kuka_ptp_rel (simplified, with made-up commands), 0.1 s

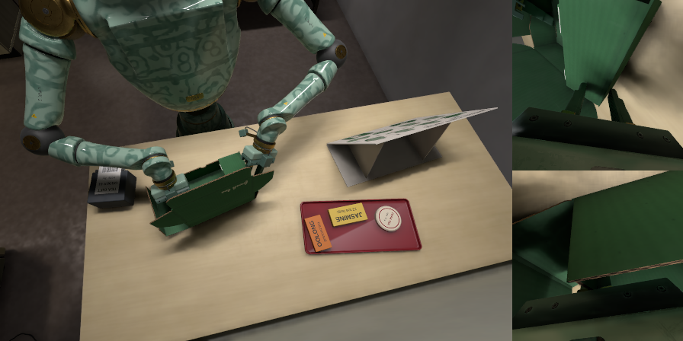R joints 44 40 -78 107 42 -81 93, 452 -162 22, 49 4 -87, -8 100 0, 2. L joints 50 45 -78 112 49 -52 101, 456 90 89, 44 -49 -75, -8 82 -57, 40. Torso joints 369. Base. Camera 724 -5 853, -35 15 -92, 35 94 2

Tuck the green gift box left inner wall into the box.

R: GRIP(0.0)
L: PTP_REL {A1 1.34, A2 -2.22, A3 -0.79, A4 -0.60, A5 1.44, A6 -5.84, A7 1.83}
L: GRIP(40.1)
